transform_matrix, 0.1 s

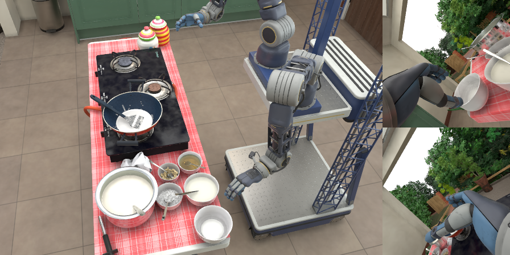R 580 -209 450, 29 95 9, 96 -29 2, 81, tips 13 -10 103, 18 89 104, 3 90 105, -11 90 102. L 572 458 148, 54 23 -81, -75 -30 -58, 59, tips 13 -4 105, 18 -76 105, 3 -76 106, -11 -76 102. Camera 909 1108 1247, -17 -66 -73, -97 24 1
right matrix: -0.047 0.956 0.288 0.580 -0.077 -0.291 0.954 -0.209 0.996 0.023 0.088 0.450; gripper: 0.081; thumb: 0.013 -0.010 0.103; index: 0.018 0.089 0.104; middle: 0.003 0.090 0.105; ring: -0.011 0.090 0.102
left matrix: 0.381 -0.753 0.536 0.572 -0.924 -0.302 0.233 0.458 -0.013 -0.585 -0.811 0.148; gripper: 0.059; thumb: 0.013 -0.004 0.105; index: 0.018 -0.076 0.105; middle: 0.003 -0.076 0.106; ring: -0.011 -0.076 0.102

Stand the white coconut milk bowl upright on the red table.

right matrix: -0.048 0.956 0.288 0.580 -0.077 -0.291 0.953 -0.208 0.996 0.024 0.088 0.450
left matrix: 0.375 -0.717 0.587 0.553 -0.927 -0.288 0.241 0.450 -0.003 -0.634 -0.773 0.176; gripper: 0.060; thumb: 0.013 -0.003 0.105; middle: 0.004 -0.076 0.106
